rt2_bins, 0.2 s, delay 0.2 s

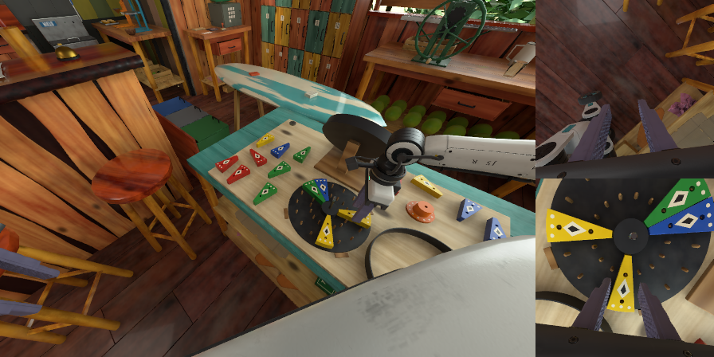R 335 -386 63, 0 0 -100, 78 -62 0, 45. L 330 349 183, -1 0 -100, 99 -13 0, 45. Base. Head -18 49. Camera 144 -25 556, 63 -21 -75, -31 -95 0

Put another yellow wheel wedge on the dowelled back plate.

0 130 92 132 128 128 107 166 128 128 128 128 128 128 166 128 128 128 128 128
